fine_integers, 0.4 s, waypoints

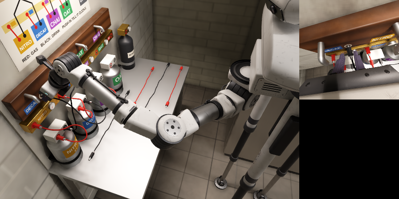R 923 244 404, 64 1 -77, -1 -100 -1, 28. Base. Camera 357 671 987, 25 -64 -73, -95 -32 -4
92300,24449,40382,-29420,185,-10728,2757,0,0,0

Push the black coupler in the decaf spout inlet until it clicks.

92519,24410,39981,-29410,177,-10747,0,0,-1,-1
